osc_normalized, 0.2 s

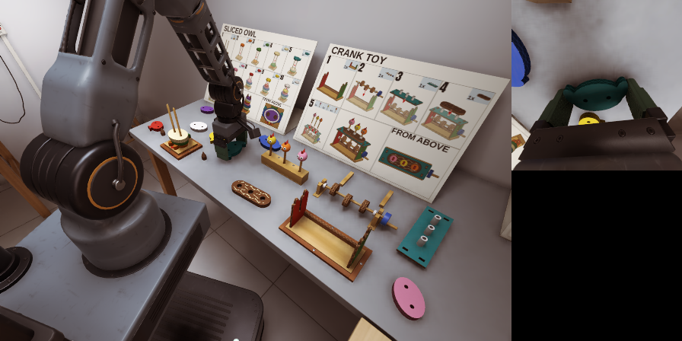R 449 -57 770, 0 0 -100, -96 28 0, 86. Base. Camera -122 -317 1227, 71 23 -67, 29 -96 -2

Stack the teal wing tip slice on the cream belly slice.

[0.000, 0.026, 0.181, 0.000, 0.002, 0.169, -0.78, 0.000, 0.000, 0.000]
